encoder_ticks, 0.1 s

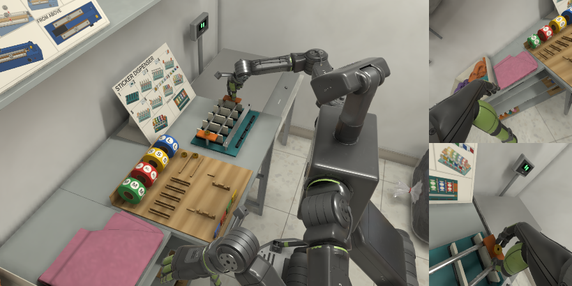R joints 95 75 -101 99 54 -83 89, 476 -504 869, -1 0 -100, 48 -88 -1, 30, tips 16 25 124, 24 70 125, 7 69 125, -10 40 63, -21 39 59. L joints 141 107 -100 125 -91 95 -161, 310 439 1020, -1 0 -100, -100 0 1, 96, tips 15 12 123, 21 -106 124, 4 -106 125, -13 -107 122, -28 -104 102. Torso joints 330. Base. Camera 147 783 1792, 23 -70 -68, -95 -31 0
3134,2901,902,3175,2660,1101,3065,30,16,25,124,24,70,125,7,69,125,-10,40,63,-21,39,59,3651,3268,905,3475,1008,3131,212,96,15,12,123,21,-106,124,4,-106,125,-13,-107,122,-28,-104,102,330,0,0,2048

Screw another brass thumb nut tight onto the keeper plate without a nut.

3123,2984,923,3196,2703,1294,2766,30,16,25,124,24,70,125,7,70,125,-10,40,65,-21,39,59,3651,3267,905,3475,1008,3131,212,96,15,12,123,21,-106,124,4,-106,125,-13,-107,122,-28,-104,102,330,0,0,2048
